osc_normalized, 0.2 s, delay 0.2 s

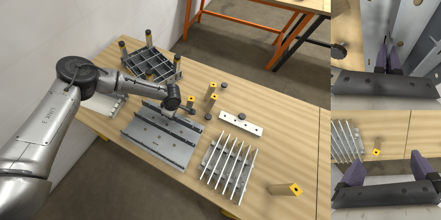R 480 -450 310, 0 0 -100, 0 -100 0, 94. L 544 135 56, 0 0 -100, -99 11 0, 5. Base. Head 23 60. Camera 221 26 705, 46 19 -87, 39 -92 0

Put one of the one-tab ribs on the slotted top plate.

[0.000, 0.000, 0.000, 0.000, 0.000, 0.000, -1.00, 0.003, 0.002, -0.010, 0.000, 0.000, 0.000, 1.00, 0.000, 0.000, 0.000, 0.000, 0.000]
